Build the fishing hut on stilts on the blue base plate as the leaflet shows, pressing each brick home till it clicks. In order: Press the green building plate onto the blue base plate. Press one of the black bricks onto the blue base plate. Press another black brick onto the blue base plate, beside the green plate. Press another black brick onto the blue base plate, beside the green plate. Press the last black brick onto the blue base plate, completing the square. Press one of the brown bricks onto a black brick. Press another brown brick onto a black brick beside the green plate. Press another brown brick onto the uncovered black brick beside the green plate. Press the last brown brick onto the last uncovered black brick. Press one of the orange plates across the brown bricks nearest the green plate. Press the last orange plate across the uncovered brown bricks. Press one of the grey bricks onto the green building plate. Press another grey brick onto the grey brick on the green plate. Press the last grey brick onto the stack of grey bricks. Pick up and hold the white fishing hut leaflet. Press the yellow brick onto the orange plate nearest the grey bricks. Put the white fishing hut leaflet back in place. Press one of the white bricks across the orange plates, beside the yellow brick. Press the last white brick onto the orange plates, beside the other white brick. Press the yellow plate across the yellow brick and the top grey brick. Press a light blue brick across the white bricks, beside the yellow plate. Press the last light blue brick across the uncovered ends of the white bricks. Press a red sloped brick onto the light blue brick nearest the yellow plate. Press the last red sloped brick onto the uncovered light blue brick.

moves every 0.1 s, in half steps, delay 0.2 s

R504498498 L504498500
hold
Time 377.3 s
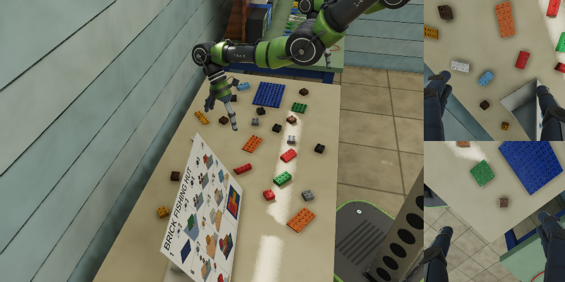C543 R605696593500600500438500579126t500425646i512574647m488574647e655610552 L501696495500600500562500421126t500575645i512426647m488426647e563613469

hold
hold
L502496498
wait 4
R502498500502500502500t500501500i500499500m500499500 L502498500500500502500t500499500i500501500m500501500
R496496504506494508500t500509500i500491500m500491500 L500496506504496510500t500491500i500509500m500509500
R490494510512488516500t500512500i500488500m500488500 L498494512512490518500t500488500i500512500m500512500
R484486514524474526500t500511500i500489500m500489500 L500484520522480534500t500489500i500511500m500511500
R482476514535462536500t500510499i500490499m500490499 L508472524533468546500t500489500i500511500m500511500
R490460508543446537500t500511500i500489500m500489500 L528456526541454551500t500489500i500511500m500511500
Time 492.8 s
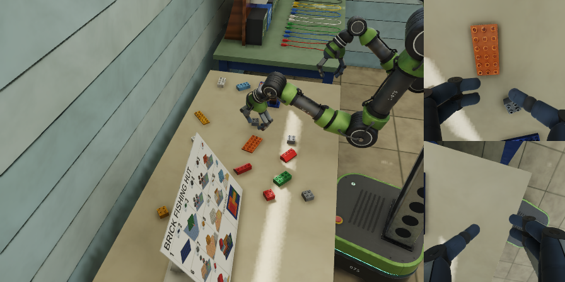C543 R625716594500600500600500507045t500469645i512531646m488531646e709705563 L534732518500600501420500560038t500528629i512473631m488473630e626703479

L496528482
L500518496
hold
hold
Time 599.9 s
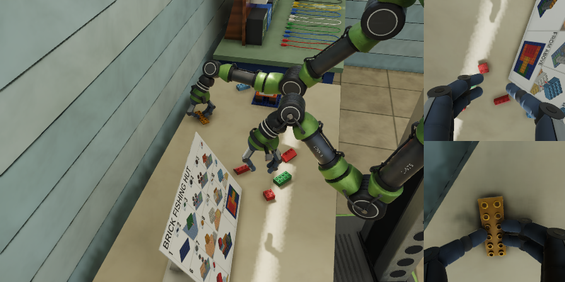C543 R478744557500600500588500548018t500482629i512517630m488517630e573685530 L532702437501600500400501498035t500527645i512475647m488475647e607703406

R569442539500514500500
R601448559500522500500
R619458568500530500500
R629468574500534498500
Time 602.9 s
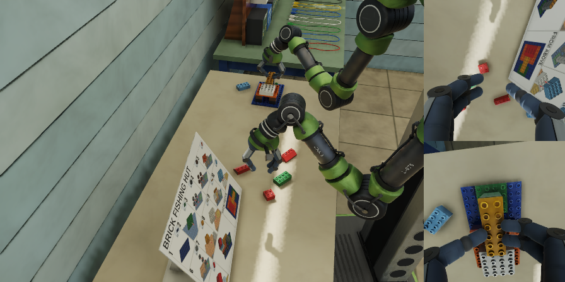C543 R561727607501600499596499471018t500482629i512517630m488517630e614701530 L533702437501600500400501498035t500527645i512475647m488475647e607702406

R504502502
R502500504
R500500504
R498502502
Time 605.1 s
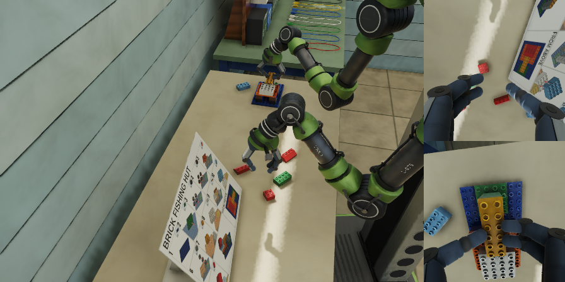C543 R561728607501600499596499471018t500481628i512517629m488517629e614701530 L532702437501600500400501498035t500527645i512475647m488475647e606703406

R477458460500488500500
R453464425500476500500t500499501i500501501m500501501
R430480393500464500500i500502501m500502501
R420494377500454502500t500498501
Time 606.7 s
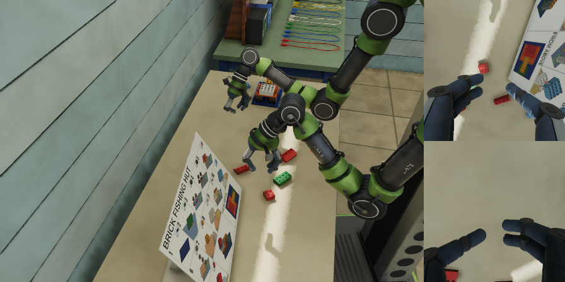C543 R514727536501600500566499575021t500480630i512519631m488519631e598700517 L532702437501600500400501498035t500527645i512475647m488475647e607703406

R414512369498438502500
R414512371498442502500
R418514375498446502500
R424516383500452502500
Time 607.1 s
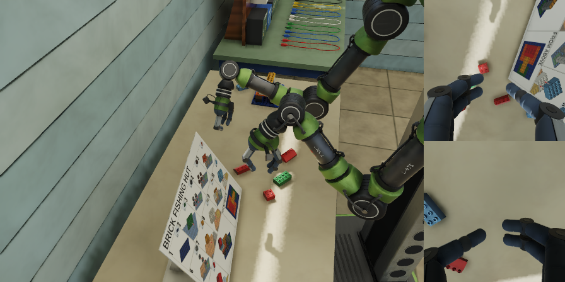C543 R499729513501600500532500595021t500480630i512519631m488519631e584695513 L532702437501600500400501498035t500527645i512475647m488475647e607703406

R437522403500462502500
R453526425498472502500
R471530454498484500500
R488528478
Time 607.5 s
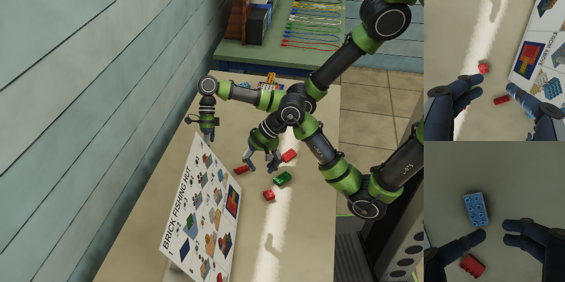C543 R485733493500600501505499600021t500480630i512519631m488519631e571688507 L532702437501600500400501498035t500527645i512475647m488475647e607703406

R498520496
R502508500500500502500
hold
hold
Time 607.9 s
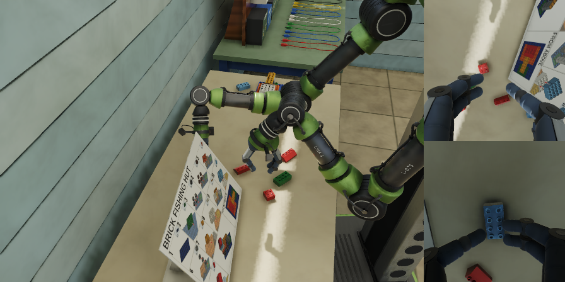C543 R483738489501600500500500600021t500480630i512519631m488519631e569686506 L532702437501600500400501498035t500527645i512475647m488475647e607703406

hold
R500506500
R500514500
R500518500
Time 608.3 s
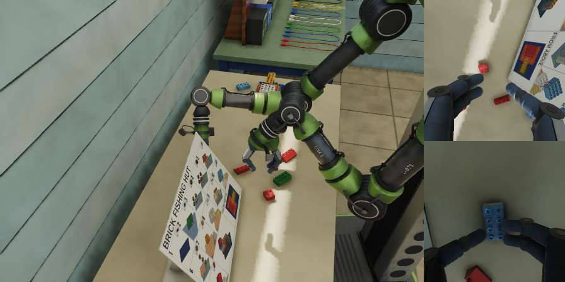C543 R483738489500600500499500600021t500480630i512519631m488519631e569686506 L532702437501600500400501498035t500527645i512475647m488475647e607703406

R502518500500502502500
R502512500
R502508498
R502502498500500500500
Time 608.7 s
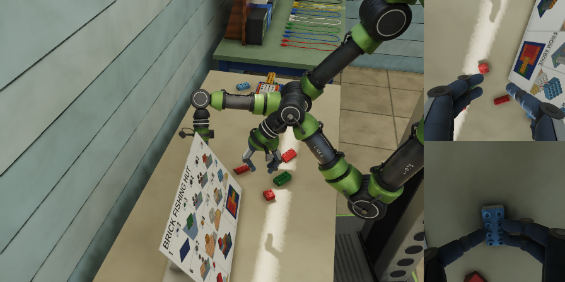C543 R483741489500600500500500600021t500480630i512519631m488519631e570687506 L532702437501600500400501498035t500527645i512475647m488475647e607703406

hold
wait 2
R502502500t500505500i500495500m500495500
R502504500
Rt500505500i500495500m500495500
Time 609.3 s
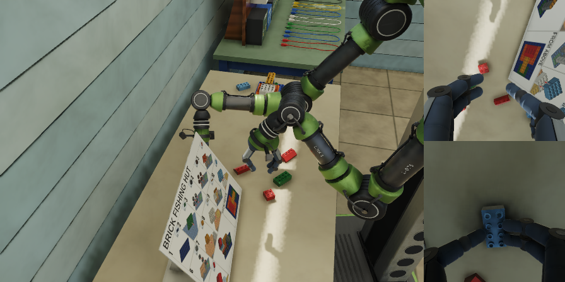C543 R483742489500600500500500600021t500480630i512519631m488519631e570687506 L532702437501600500400501498035t500527645i512475647m488475647e607703406

Rt500502498i500499499m500499499
Rt500505496i500497498m500497498
Rt500507495i500496497m500496497
R502496500
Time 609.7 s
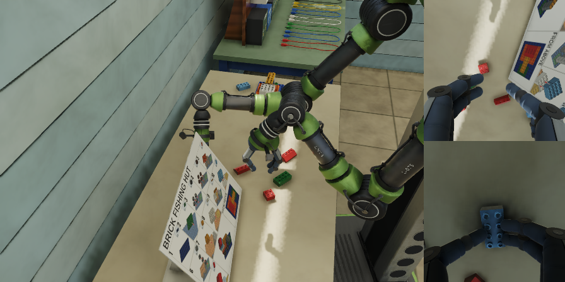C543 R483742489500600500500500600018t500482630i512517631m488517631e570686506 L533702437501600500400501498035t500527645i512475647m488475647e607703406

R502486500
R502470502500498504500
R508456508500494508500
R528444534506484520500
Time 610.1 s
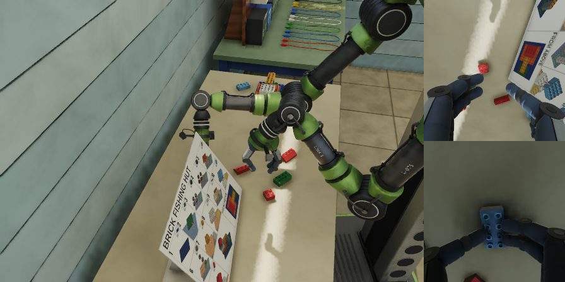C543 R483741489500600500500500600018t500482629i512517630m488517630e570687506 L532702437501600500400501498035t500527645i512475647m488475647e607703406

R551442563514472534500
R571454593525460550500
R584470609535450558500
R588482611547444557500
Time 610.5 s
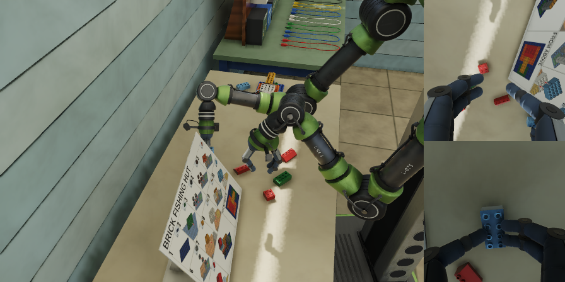C543 R487732496485599504489494599018t500482629i512517630m488517630e582694508 L532702437501600500400501498035t500527645i512475647m488475647e607703406

R583488605555438553500
R577490595561436543500
R573490589564432533500
R569488585568430521500
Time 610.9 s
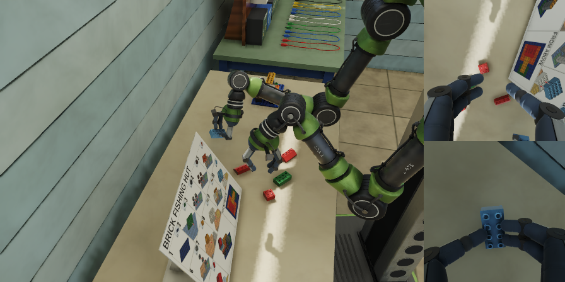C543 R501728516448583517464460584018t500482629i512517630m488517630e608703509 L533702437501600500400501498035t500527645i512475647m488475647e607703406

R565488583570428511500
R563488579570428499500
R561490579568428491500
R559488579566428481500
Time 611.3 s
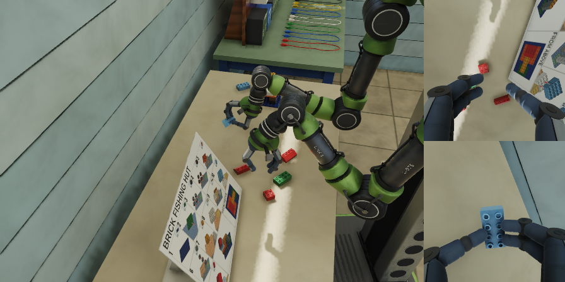C543 R512726532429567520444428540018t500482629i512517630m488517630e622705506 L533702437501600500400501498035t500527645i512475647m488475647e607702406

R559488579564428473500
R559486581561430463500
R561486585557430455500
R563482589549432447500
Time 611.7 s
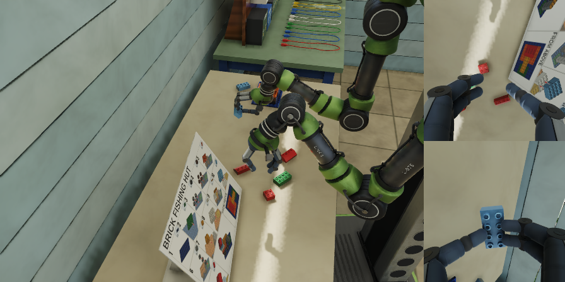C543 R523724545428568514431430482018t500482629i512517630m488517630e626705506 L532702437501600500400501498035t500527645i512475647m488475647e607702406

R567480595541432439500
R571478603533434434500
R576476611525436430500
R578480615515438432500
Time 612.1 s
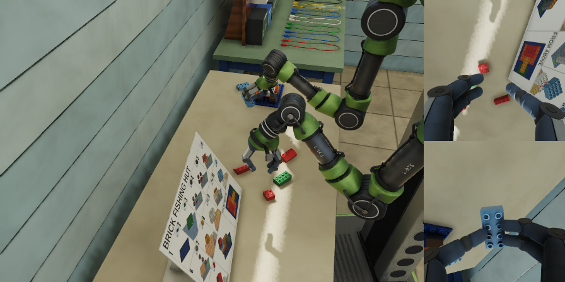C543 R535721561448585509432465435018t500482629i512517630m488517630e619705509 L532702437501600500400501498035t500527645i512475647m488475647e607702406

R576486613505442438500
R565502597499450450500
R555514579495458460500
R539520555496468472500
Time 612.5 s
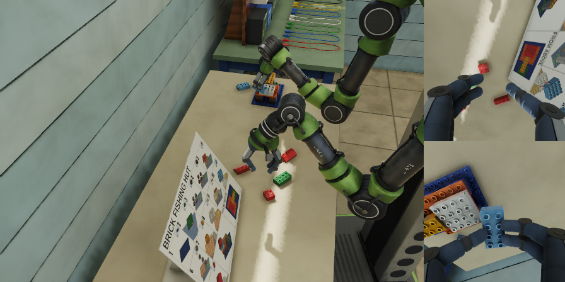C543 R548719581482598502454494411018t500482629i512517630m488517630e610703519 L532702437501600500400501498035t500527645i512475647m488475647e607703406

R527518536498478482500
R514510516500488490500
hold
hold
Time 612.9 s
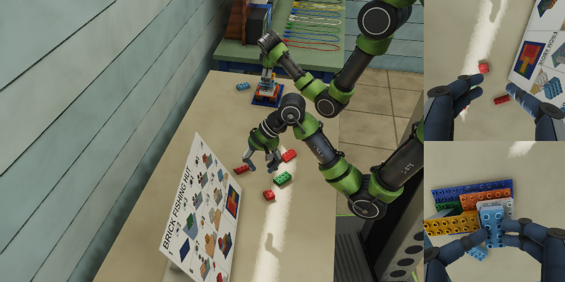C543 R555722591498600498471497404018t500482629i512517630m488517630e608702522 L532702437501600500400501498035t500527645i512475647m488475647e607703406

hold
R502498502
R502500504
R502504504
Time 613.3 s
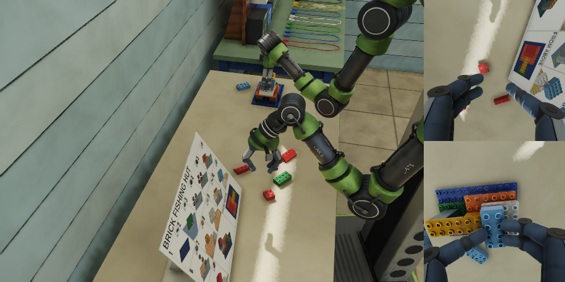C543 R556722591500600498472498404018t500482629i512517630m488517630e608702522 L532702437501600500400501498035t500527645i512475647m488475647e607703406

R502506500
R504508500
hold
R502504500
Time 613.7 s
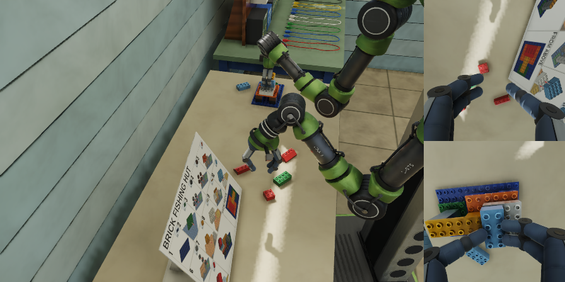C543 R556724592500600498472498404018t500482629i512517630m488517630e609702522 L532702437501600500400501498035t500527645i512475647m488475647e607703406

R500502500
R498502500
R498502498
R498502496
R500502494
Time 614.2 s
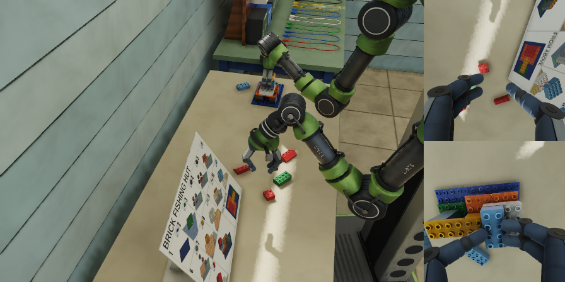C543 R556724592500600498472498404018t500482629i512517630m488517630e609702522 L533702437501600500400501498035t500527645i512475647m488475647e607702406

R504502494
hold
R504504496
R502506498
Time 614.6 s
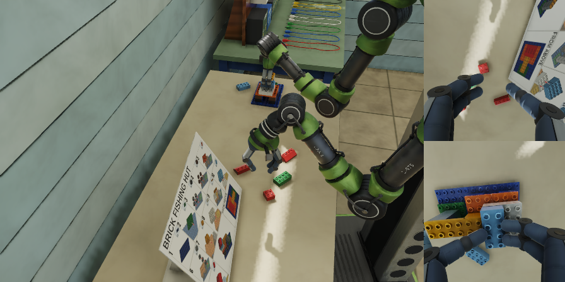C543 R556724592500600498472498404018t500482629i512517630m488517630e609702522 L532702437501600500400501498035t500527645i512475647m488475647e607702406

R502516500
R502526500
R502532498
R502534498
R502532498
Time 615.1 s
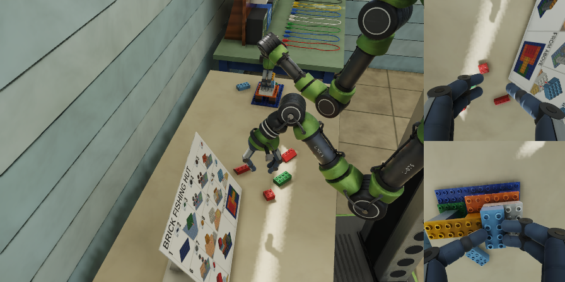C543 R556725592499600499472499404018t500482629i512517629m488517629e609702522 L533702437501600500400501498035t500527645i512475647m488475647e607702406

hold
R502530498496500498500
hold
hold
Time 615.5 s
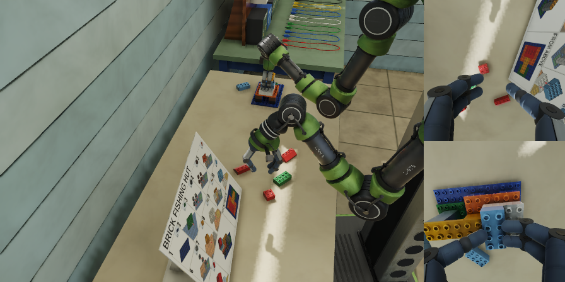C543 R556725592499600500472499404018t500482627i512518628m488518628e609702521 L533702437501600500400501498035t500527645i512475647m488475647e607702406

R502514498
R502500498t500505500i500495501m500495501
R502498498i500496501
R502498498t500504499m500496500
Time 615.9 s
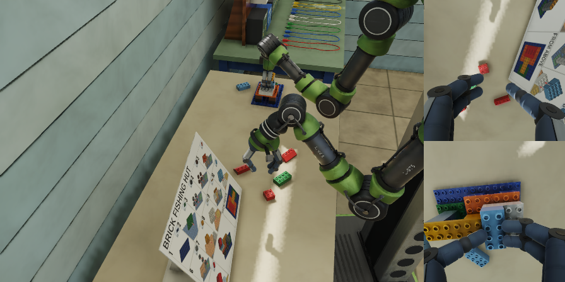C543 R556725592500600498472498404018t500482628i512518629m488518629e609702522 L533702437501600500400501498035t500527645i512475647m488475647e607703406

R502498498t500503499i500497499m500497499
R504496498t500503499i500498499m500498499
R504488500t500502500i500498500m500498500
R502474498i500499500m500499500
R502458498
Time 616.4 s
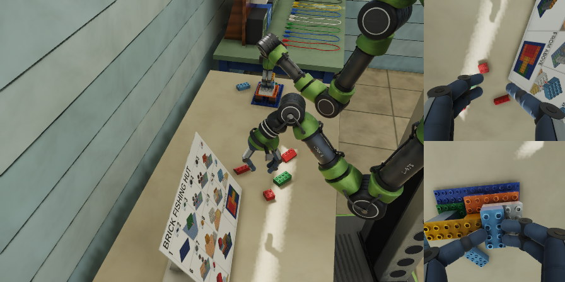C543 R556725592500600498472498404018t500482629i512517630m488517630e609702522 L532702437501600500400501498035t500527645i512475647m488475647e606703406

R502450498t500497500i500502500m500502500
R502456498
R500468500i500502500
R502482498
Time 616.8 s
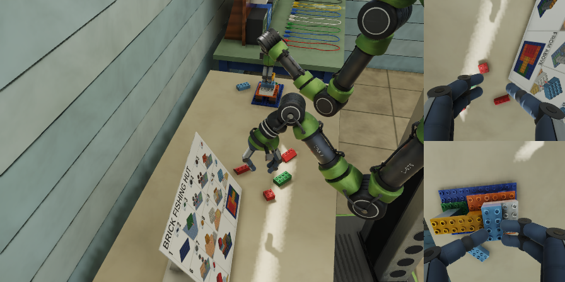C543 R556718592500600498472498404018t500482629i512517630m488517630e606701524 L532702437501600500400501498035t500527645i512475647m488475647e607702406

Rm500501500
R502496498
hold
hold
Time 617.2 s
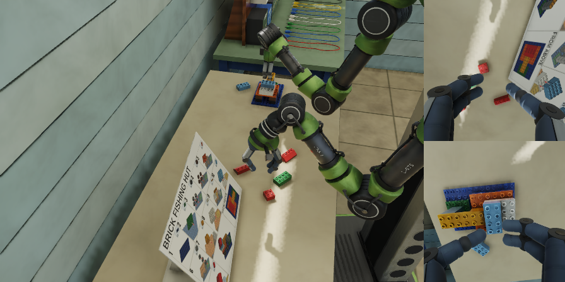C543 R556715592500600498472498404021t500480629i512519630m488519630e606701525 L532702437501600500400501498035t500527645i512475647m488475647e607703406

Rt500499501
Rt500493507i500507506m500506506
Rt500476516i500523515m500523515
Rt500458517i500542517m500542517
Rt500457509i500546509m500546509
Ri500532501m500532501
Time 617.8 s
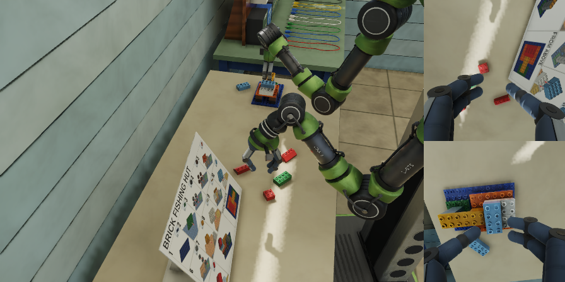C543 R556715592500600498472498404067t500457645i512541646m488541646e606701525 L532702437501600500400501498035t500527645i512475647m488475647e607703406

hold
Rt500493498i500506499m500506499
hold
R502498498500502502500t500502499i500496500m500496500
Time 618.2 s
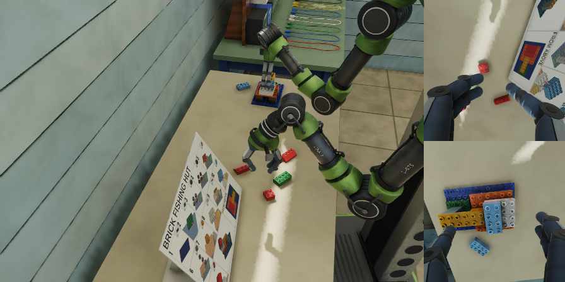C543 R556715592500600498472498404126t500428646i512573647m488573647e606701525 L532702437501600500400501498035t500527645i512475647m488475647e607703406

R498500502502512504500t500512500i500488500m500488500
R494502506502524510500
R484506514504546520500t500511499i500490499m500490499
R474510522506564532500t500511499i500489499m500490499
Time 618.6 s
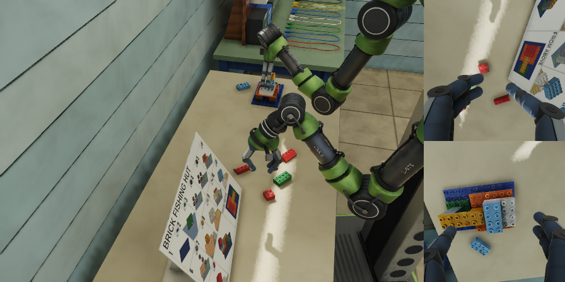C543 R555715593498600498466498406110t500436646i512564647m488564647e605701525 L532702437501600500400501498035t500527645i512475647m488475647e607703406

R464510531509576544500t500511500i500489500m500489500
R459510537509580552500t500502500i500495500m500495500
R455510539505580558500t500505500i500497500m500497500
R453510541501580560500i500497500m500497500
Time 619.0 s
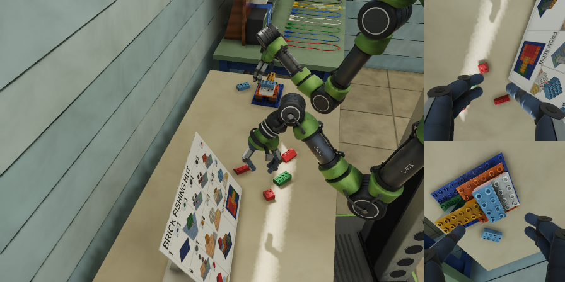C543 R548717598475596508431488428088t500447645i512552647m488553647e605701526 L532702437501600500400501498035t500527645i512475647m488475647e607703406

R457510541495580560500t500505500i500495500m500495500
R461510541489580560500t500502500i500499500m500499500
R465510541483582558500t500506500i500496500m500496500
R467508540479582556500t500501500i500498500m500498500
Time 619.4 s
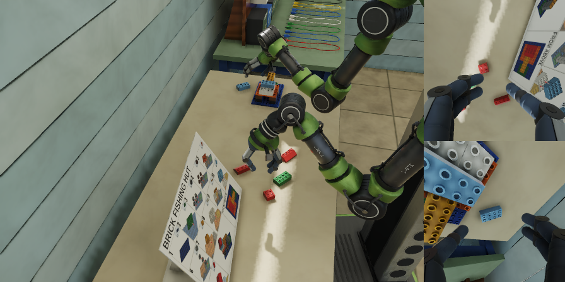C543 R539719606450583526415458469081t500451645i512549647m488549647e606700528 L532702437501600500400501498035t500527645i512475647m488475647e607703406

R471506538475582552500t500504500i500496500m500497500
R474506534471582550500t500498500i500499500m500499500
R480508528467582546500
R486510518461582543500i500501500
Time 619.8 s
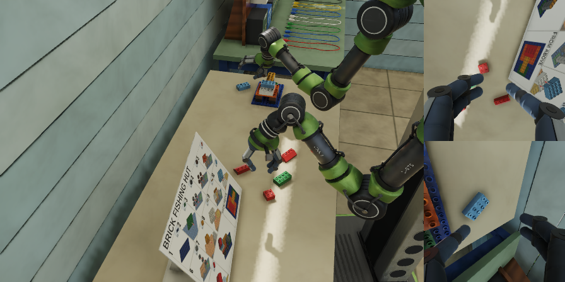C543 R533721613442569543431430518075t500454645i512546646m488547647e605700530 L532702437501600500400501498035t500527645i512475647m488475647e607703406

R492512508457582539500
R496512502452582535500
R500512496450582529500
R500510494446582523500
